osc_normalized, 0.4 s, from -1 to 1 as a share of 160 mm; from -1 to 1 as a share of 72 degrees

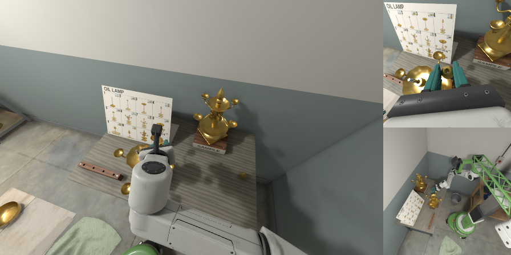R 415 527 270, 6 77 -64, 100 -7 0, 31. Base. Head 75 52. Camera 462 268 679, 16 59 -79, 97 -26 0

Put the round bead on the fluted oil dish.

[-0.436, -0.009, 0.235, -0.002, 0.002, 0.102, 1.00, 0.000, 0.000, 0.000, 0.000, 0.000]
